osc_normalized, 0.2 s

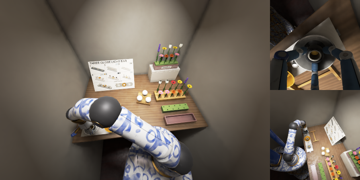R 161 528 53, 1 1 -100, 76 65 1, 45, tips 0 -31 146, 26 15 146, -26 15 146. Base. Camera 14 164 777, 61 11 -79, 17 -98 0

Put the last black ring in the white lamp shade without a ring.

[0.000, 0.000, -0.005, 0.000, 0.000, 0.000, 0.34, 0.000, -0.017, 0.004, 0.014, 0.010, 0.004, -0.013, 0.010, 0.004, 0.000, 0.000, 0.000]
